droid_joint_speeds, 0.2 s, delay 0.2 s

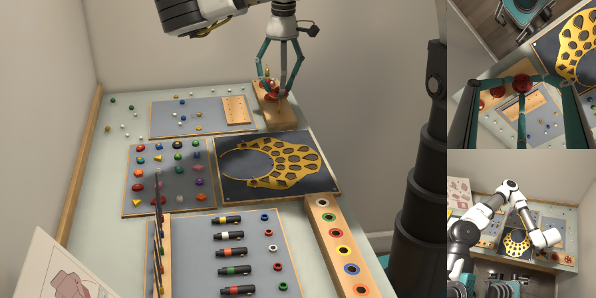R joints -46 68 -112 137 115 90 8, -338 -276 93, 1 -3 -100, 28 -96 3, 43, tips 0 -26 199, 24 14 200, -25 15 199. Torso joints 430. Base. Camera 787 -716 658, -83 21 -53, 27 96 -4

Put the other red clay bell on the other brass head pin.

[0.00, -0.03, 0.03, -0.02, 0.04, 0.01, 0.06, 0.84, 0.000, 0.000, 0.000, 0.000, 0.000, 0.000, 0.000, 0.000, 0.000, 0.000, 0.000, 0.000, 0.00]
